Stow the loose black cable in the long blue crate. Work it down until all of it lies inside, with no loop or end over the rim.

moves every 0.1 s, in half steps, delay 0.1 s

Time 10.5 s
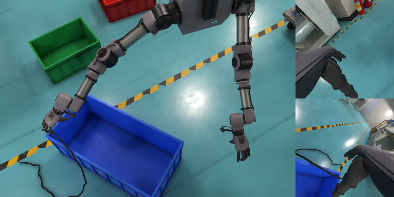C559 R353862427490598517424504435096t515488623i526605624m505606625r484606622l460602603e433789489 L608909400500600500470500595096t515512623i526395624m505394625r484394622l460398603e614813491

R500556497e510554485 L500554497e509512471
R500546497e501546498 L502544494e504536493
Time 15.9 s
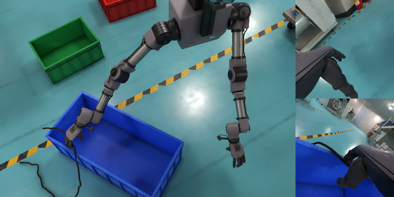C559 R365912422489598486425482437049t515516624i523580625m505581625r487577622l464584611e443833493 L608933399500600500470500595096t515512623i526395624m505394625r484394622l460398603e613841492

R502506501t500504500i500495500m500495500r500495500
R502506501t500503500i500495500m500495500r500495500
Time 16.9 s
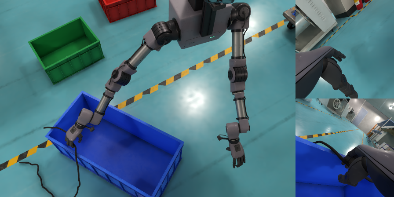C559 R365913422489598486424483437027t515525624i522569626m505566626r488561622l463588609e445834490 L608933399500600500470500595096t515512623i526395624m505394625r484394622l460398603e613841492

Rt500504500i499492499m500494500r500495500
Rt500504500i499492499m500494500r500495500
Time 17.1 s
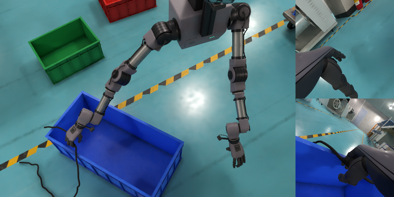C559 R365913422489598486424483437021t515528624i522566626m505562626r488558622l463588609e445834490 L608933399500600500470500595096t515512623i526395624m505394625r484394622l460398603e613841492

Rt500504500i499492499m500494499r500495500
Rt500504500m500494500r500494500
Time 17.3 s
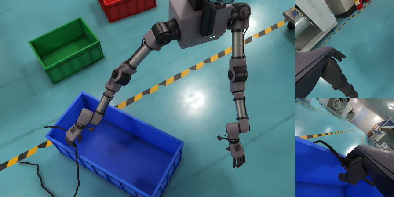C559 R365913422489598486424483437015t515530624i522562626m505559626r489555622l463588609e445834490 L608933399500600500470500595096t515512623i526395624m505394625r484394622l460398603e613841492

Rt500504500i499494500m500495500r500494500
Rt500504500i499494500m500495500r501494500
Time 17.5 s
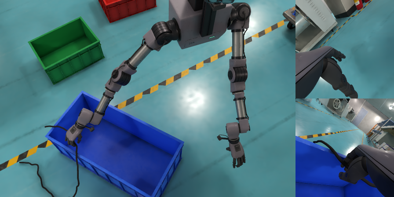C559 R365913422489598486424483437009t515533624i521559626m505555626r489552622l463588609e445834490 L608933399500600500470500595096t515512623i526395624m505394625r484394622l460398603e613841492

Rt500504500i499493500m500494500
Rt500504500i499492499m500494500
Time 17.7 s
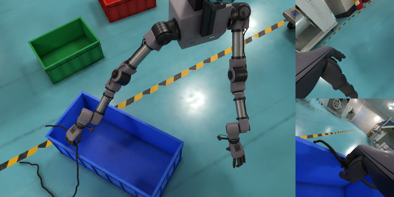C559 R365913422489598486424483437004t515535624i521557626m505552626r489548622l463588609e445834490 L608933399500600500470500595096t515512623i526395624m505394625r484394622l460398603e613841492

Rt500504500i499491498
Rt500504500
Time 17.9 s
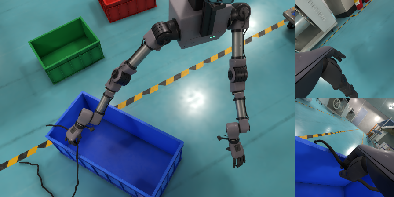C559 R365913422489598486424483437000t515538624i521553626m505548626r489547622l463588609e445834490 L608933399500600500470500595096t515512623i526395624m505394625r484394622l460398603e613841492

Rt500505500
R502500501i500497499
